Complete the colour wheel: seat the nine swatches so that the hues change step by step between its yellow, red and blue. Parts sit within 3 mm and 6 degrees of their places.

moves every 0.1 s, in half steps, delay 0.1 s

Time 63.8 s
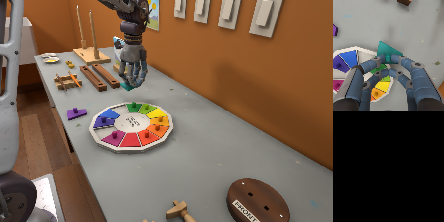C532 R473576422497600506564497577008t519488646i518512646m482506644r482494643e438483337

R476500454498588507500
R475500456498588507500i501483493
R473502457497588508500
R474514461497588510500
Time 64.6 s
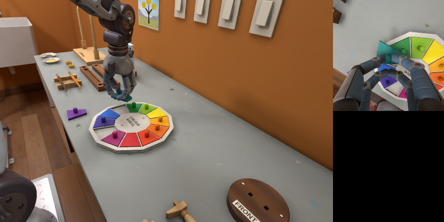C532 R463581405494599509593509463008t519488646i518512646m482506644r482494643e431478322

R490522485498540505500t499513494i501482492
R495512493499520503500i501482492
Ri501482492
Ri501482492
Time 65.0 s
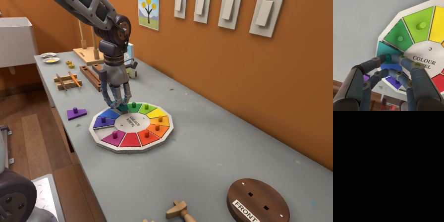C532 R460586401493599510576512436008t518488646i518512646m482506644r482494643e430477320

R500500500500500500500i501482492
Ri501482492
Ri501482492
R500508500500502500500
R502516499
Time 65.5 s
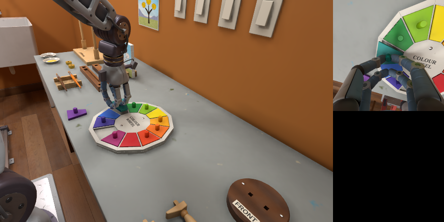C532 R460586401493599510576512436008t518488646i518512646m482506644r482494643e430477320

R502516499500502500500
R501510497
R501506497499500498500
R503504497497500497500
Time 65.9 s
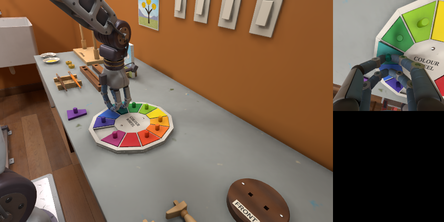C532 R460589401493599510575512435008t518488646i518512646m482506644r482494643e431478321

R500504500492500495500
R499504503488500492500
R498506505488500492500
R498506505491500493500
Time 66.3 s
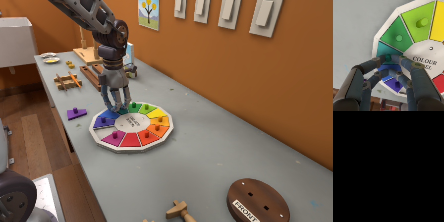C532 R461590401498600504575505434008t518488646i518512646m482506644r482494643e431478323

R499504503494500496500
hold
hold
hold
Rt500507497i500491496m500494497r500506497
